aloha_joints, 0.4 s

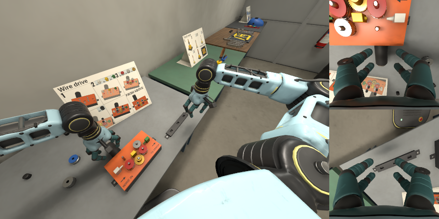R joints 106 88 -105 125 91 -91 -52, 372 -349 151, 0 0 -100, 1 100 0, 44, tips 18 -30 131, 19 30 131, -19 30 131, -19 -29 131. L joints 105 34 -110 114 96 -74 12, 401 82 115, 1 -1 -100, -40 92 -1, 48, tips 19 32 131, 19 -32 131, -19 -32 131, -19 32 131. Torso joints 756. Base. Camera 123 -39 574, 58 -32 -75, -48 -88 0
[1.824, 0.587, -1.921, 1.997, 1.676, -1.288, 0.201, 0.43, 0.019, 0.032, 0.131, 0.019, -0.032, 0.131, -0.019, -0.032, 0.131, -0.019, 0.032, 0.131, 1.857, 1.531, -1.831, 2.178, 1.593, -1.582, -0.915, 0.39, 0.018, -0.030, 0.131, 0.019, 0.030, 0.131, -0.019, 0.030, 0.131, -0.019, -0.029, 0.131, 0.756, 0.000, 0.000, 0.000]

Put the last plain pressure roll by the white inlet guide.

[1.858, 0.975, -2.033, 2.116, 1.594, -1.299, -0.058, 0.44, 0.019, 0.033, 0.131, 0.019, -0.033, 0.131, -0.019, -0.032, 0.131, -0.019, 0.032, 0.131, 1.856, 1.530, -1.832, 2.177, 1.592, -1.582, -0.915, 0.39, 0.018, -0.030, 0.131, 0.019, 0.031, 0.131, -0.019, 0.030, 0.131, -0.019, -0.029, 0.130, 0.756, 0.000, 0.000, 0.000]
